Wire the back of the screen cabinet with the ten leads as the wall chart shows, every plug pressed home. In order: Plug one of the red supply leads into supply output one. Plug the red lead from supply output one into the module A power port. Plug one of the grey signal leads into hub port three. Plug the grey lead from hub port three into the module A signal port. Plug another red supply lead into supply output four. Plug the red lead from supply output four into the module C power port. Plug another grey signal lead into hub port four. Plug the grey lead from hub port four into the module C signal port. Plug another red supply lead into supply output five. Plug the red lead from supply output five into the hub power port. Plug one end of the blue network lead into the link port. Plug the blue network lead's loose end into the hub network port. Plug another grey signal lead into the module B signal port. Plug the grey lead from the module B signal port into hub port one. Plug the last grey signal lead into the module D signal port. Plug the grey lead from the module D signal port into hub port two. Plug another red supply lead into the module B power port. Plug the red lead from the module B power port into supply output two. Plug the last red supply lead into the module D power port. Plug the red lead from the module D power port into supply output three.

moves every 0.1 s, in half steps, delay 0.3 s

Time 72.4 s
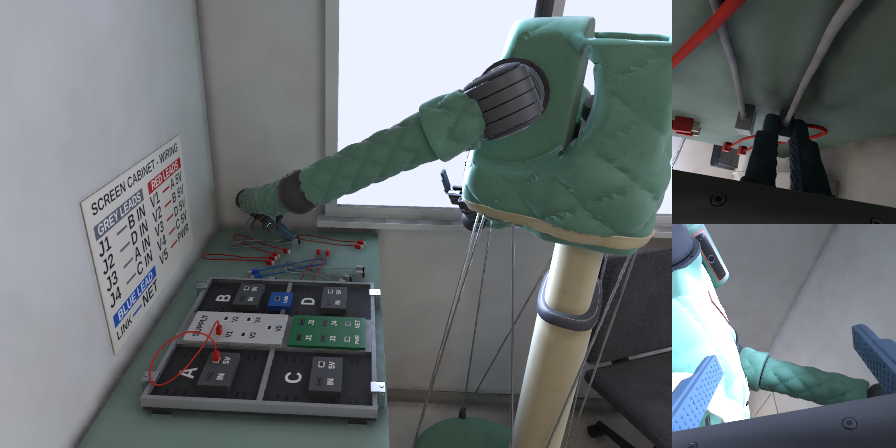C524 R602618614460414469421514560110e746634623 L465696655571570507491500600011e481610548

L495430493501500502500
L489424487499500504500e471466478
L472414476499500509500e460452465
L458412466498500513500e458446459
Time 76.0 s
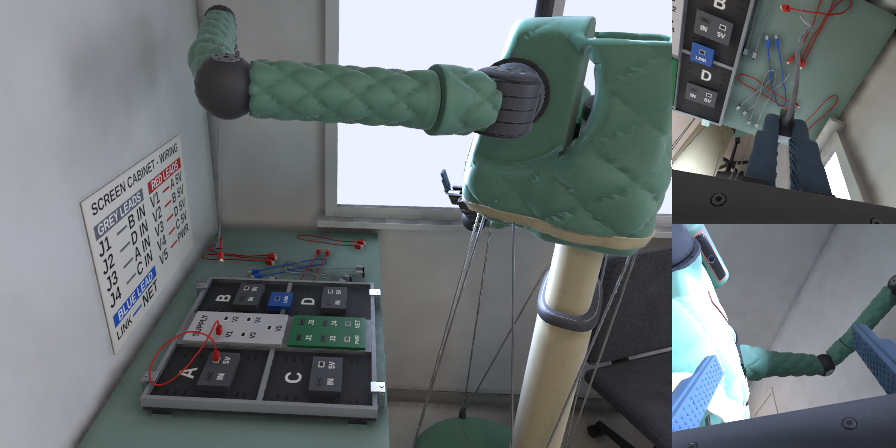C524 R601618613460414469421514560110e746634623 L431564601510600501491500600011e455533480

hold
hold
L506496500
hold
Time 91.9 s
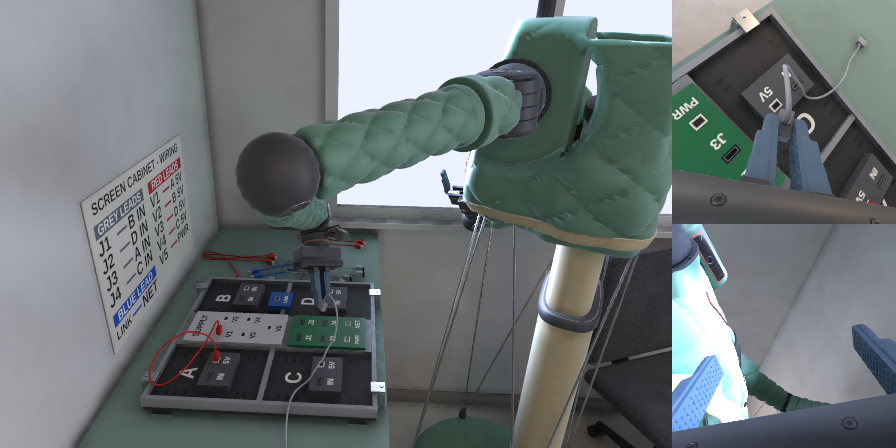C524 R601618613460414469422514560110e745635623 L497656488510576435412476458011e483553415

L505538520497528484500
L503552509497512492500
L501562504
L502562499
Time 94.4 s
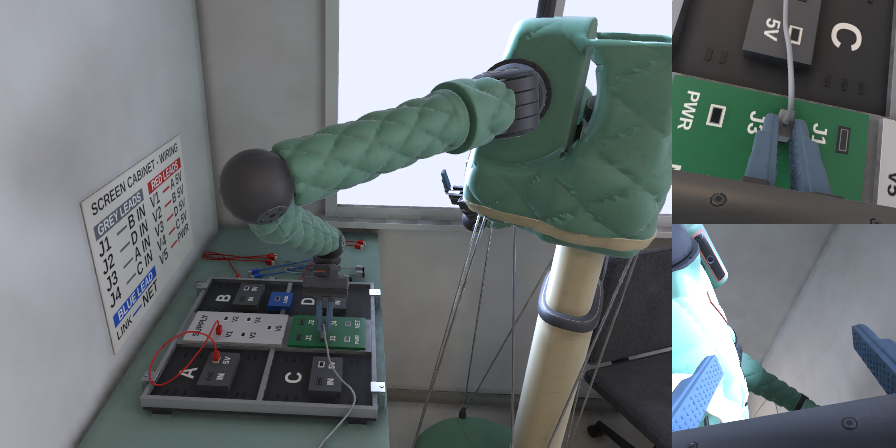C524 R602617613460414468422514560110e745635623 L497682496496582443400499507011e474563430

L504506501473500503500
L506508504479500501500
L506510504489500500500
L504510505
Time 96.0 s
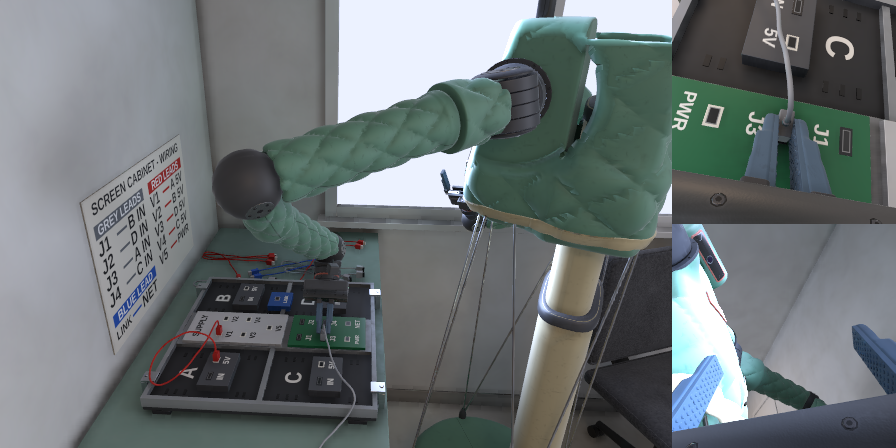C524 R601618613460414469421514560110e745635623 L497684496495570429400500507011e468567442

hold
hold
L503496501
hold
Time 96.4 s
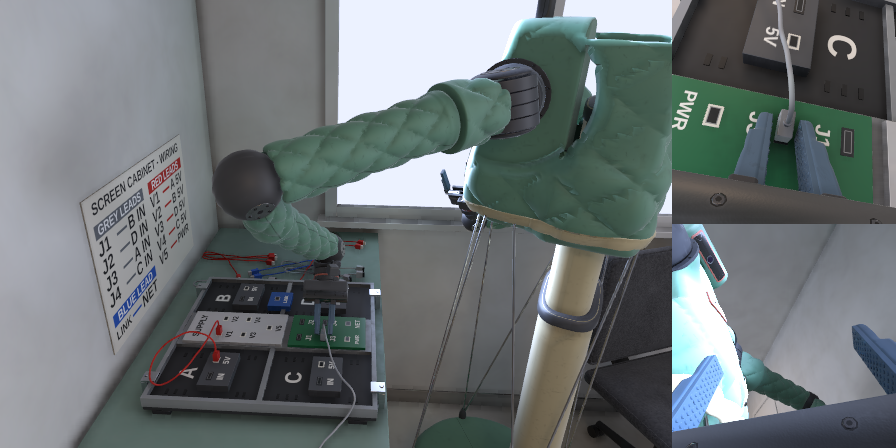C524 R601618613460414469421514560110e745635623 L497684496496571430400500506021e468567442

hold
hold
L503482516
L504466530
L505452545
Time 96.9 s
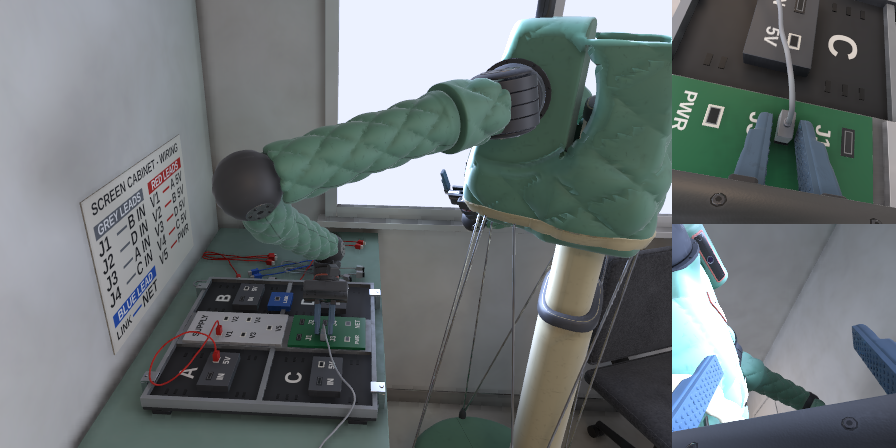C524 R601617613460414468421514560110e745635623 L497684496496571430400500506021e468567441

L507446551
L507442551
L506436547
L506428536502494506500
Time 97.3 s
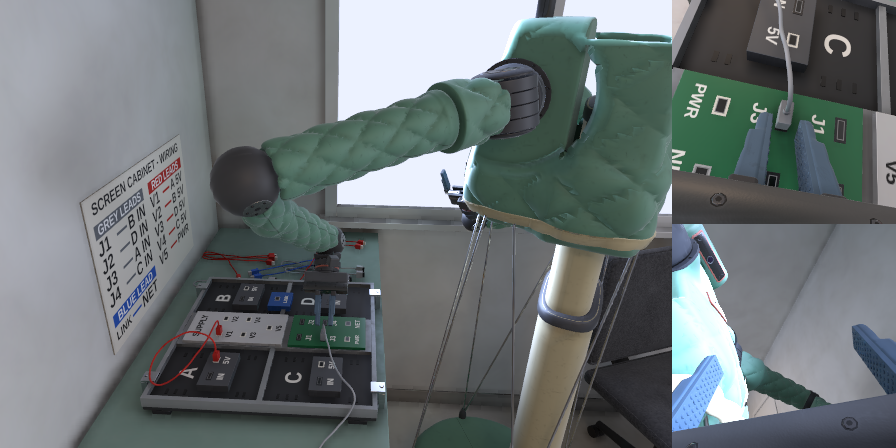C524 R601617613460414468421514560110e745635623 L497679501496571430400500506021e467565444

L504422518505486515500
L502440476512472528500
L500466434518458540500
L497482412520450546500
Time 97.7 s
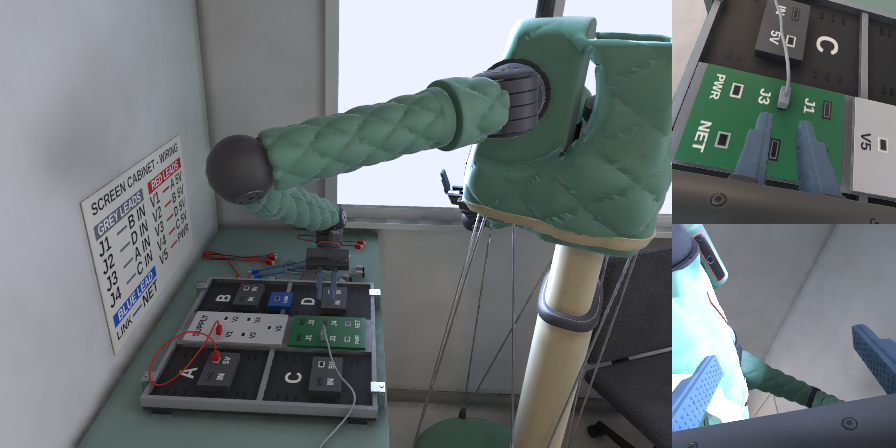C524 R601618613460414469421515560110e745635623 L498666510496572430400499505021e465561448

L497484412518448547500e578478371
L497486418518446547500e583476378
L496484423518446547500
L496484427517446543500
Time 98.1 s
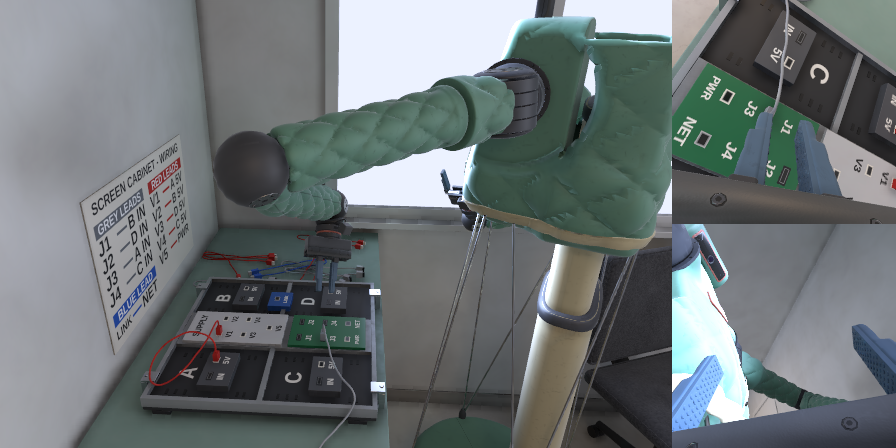C524 R601618613460414468421514560110e746634623 L498658501494578437406475478021e474556427

L496486423517444543500
L496490421515444543500
L498492420513444544540
L498494420513444542540
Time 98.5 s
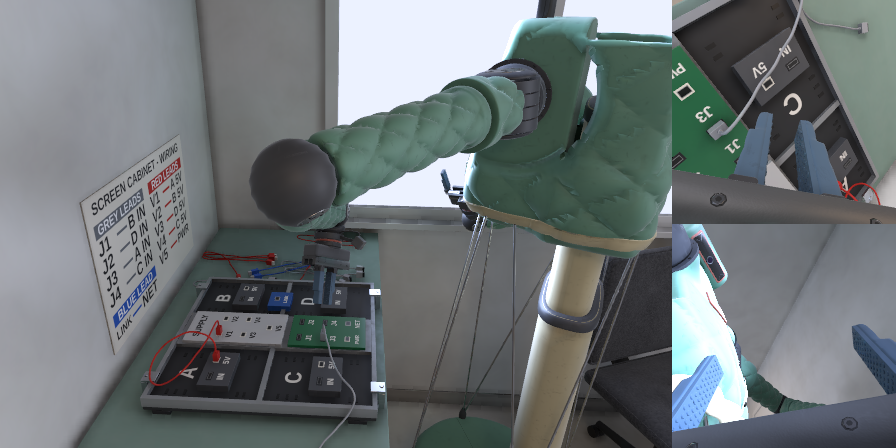C524 R601618613460414468422514560110e745635623 L496655484491583445433454441021e493552403

L496496417513444544540
L495498419511446545534
L495498413508444546500
L494502411508444546500
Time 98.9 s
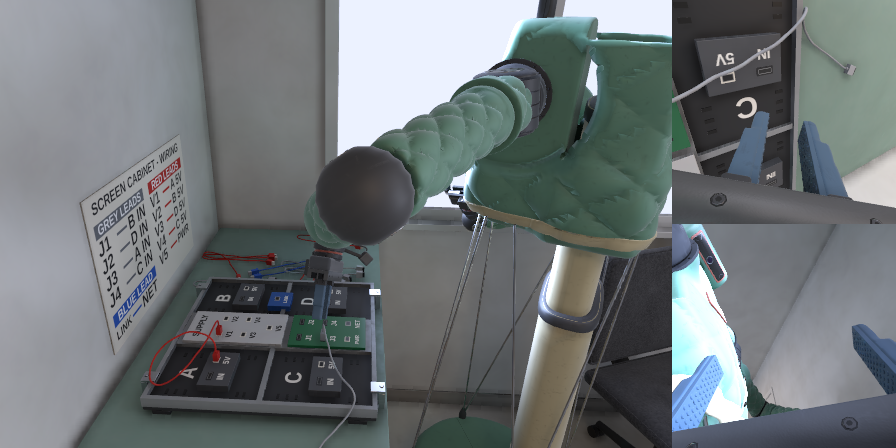C524 R601617613460414468421514560110e745635623 L495654470487585449472448419027e516549385

L493504407506446547500
L494508403506446549500
L495512400504448549500e570476476
L496512398505450551500e560474483
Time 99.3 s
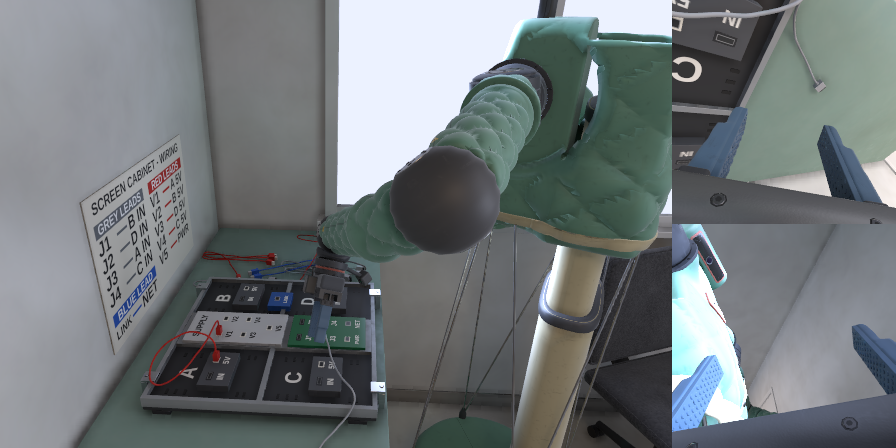C524 R601618613460414468421514560110e745635623 L494654450480584449528455415061e536546374

L495512400503452552500
L494516403503456550500e533476491
L494520417502464542500e512484498
L496532446501478527500e480486505
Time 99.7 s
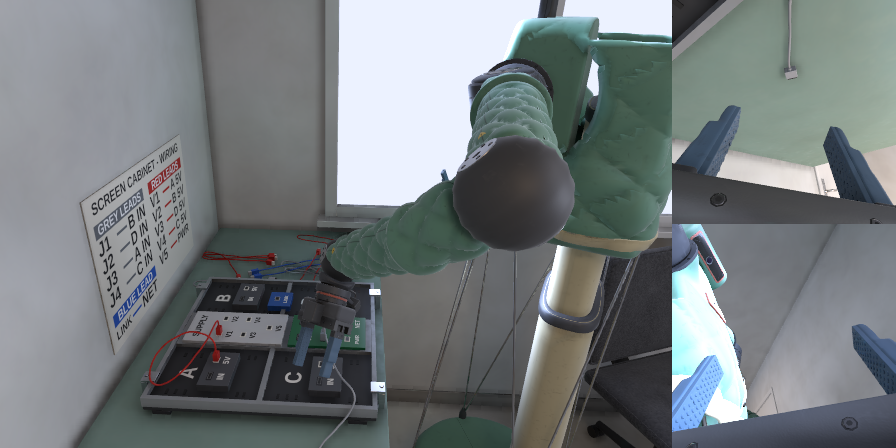C524 R601617613460414468421514560110e745635623 L492657432473578444565472429071e550541369

L498538482e454498514
L500524500e460496512
L501510504e481502507
hold
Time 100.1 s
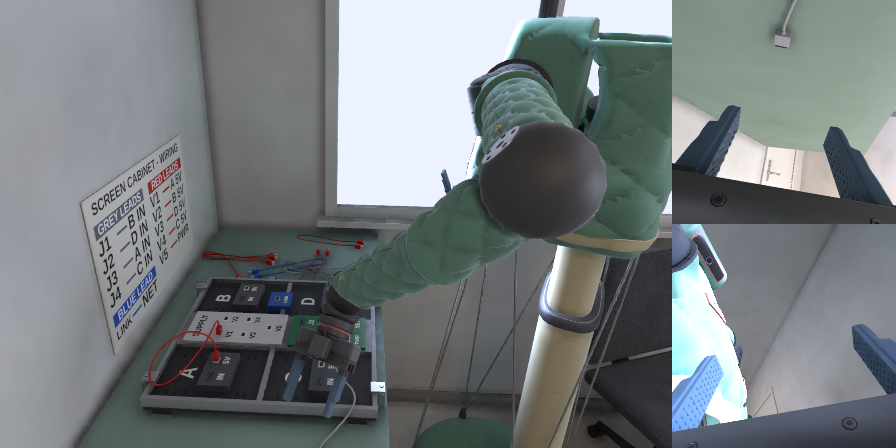C524 R602618613460414468421514560110e745635623 L491662412466569436588500453071e554538368

hold
hold
hold
L493518492498498501460
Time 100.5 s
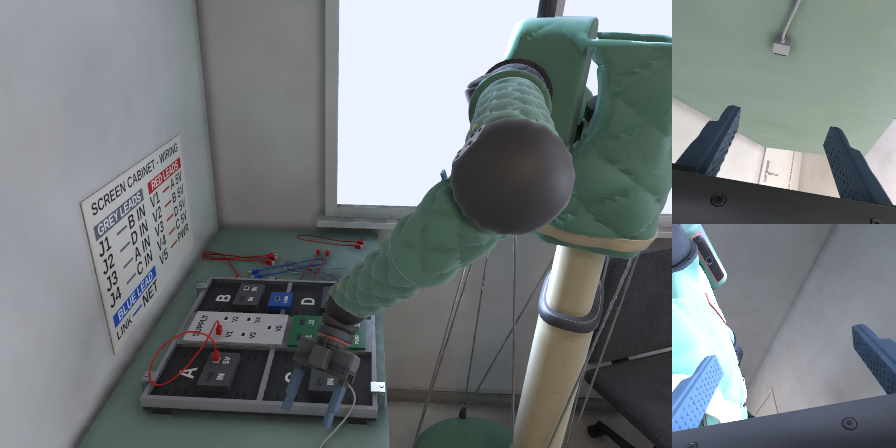C524 R601618613460414468421515560110e745635623 L491666412466569436588500453071e549538370

L481540481e453510516
L469566471494496502500e424522526
L464580464492496503500e416532533
L464582464492498503500e416538533
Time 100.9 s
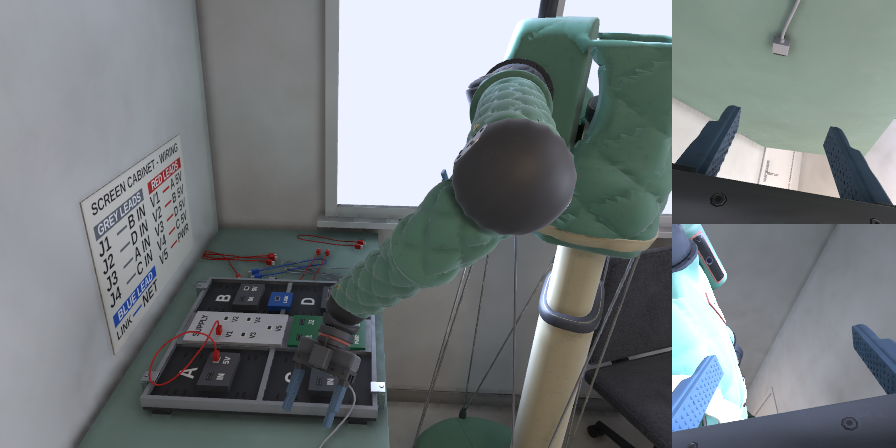C524 R602617613460414468421514560110e745635623 L491667411466568436588500453066e547538370

L469574466492500503500e427536534
L481556477
L492542488499500503500
L499534492
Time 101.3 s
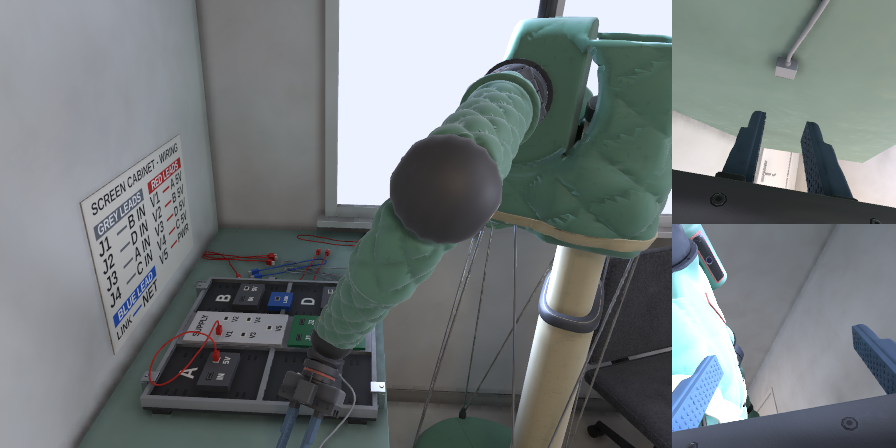C524 R601618613460414468421514560110e745635623 L483683404466565432589500455031e531544376

L500530494
L499518498
hold
hold
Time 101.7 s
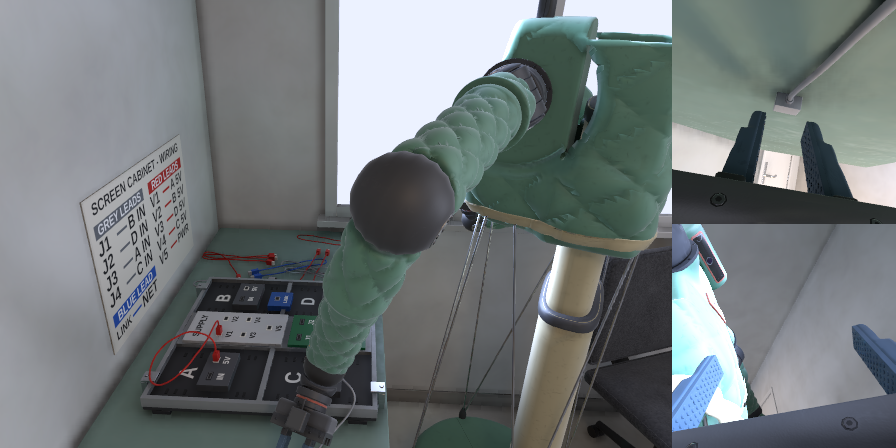C524 R601618613460414468421514560110e745635623 L480694400465563431589500455031e523549381

L502496499
L502496499500500500468
hold
hold
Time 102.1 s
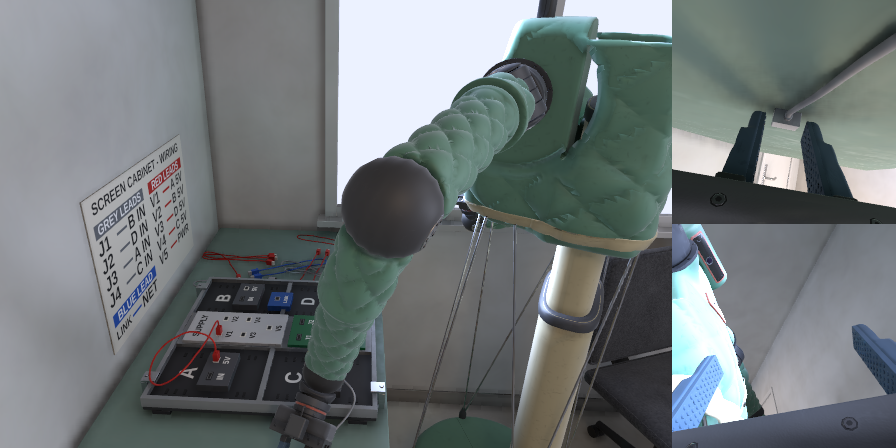C524 R601618613460414468421514560110e745635623 L480696400465563431589500455031e521551382

hold
L503498501
hold
hold
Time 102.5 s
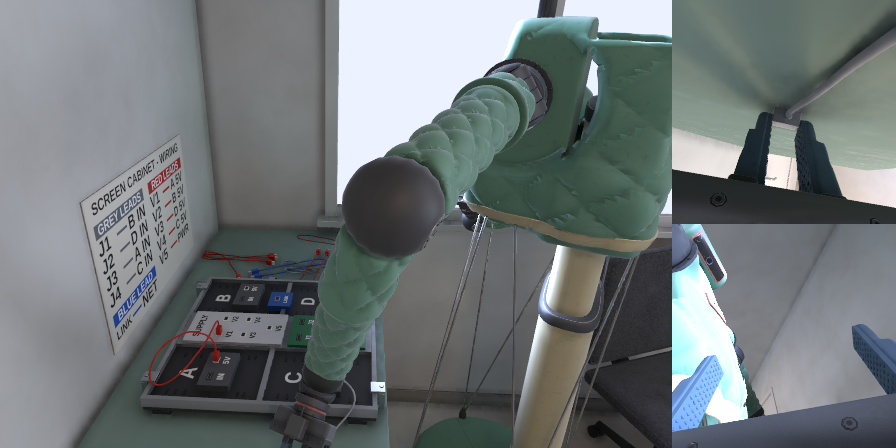C524 R601618613460414468421514560110e745635623 L480696400465563431589500455021e521551382

L503476501
L504452505
L505426513
L506412523501498502500
L499408532508492510500
L490418539520486521500
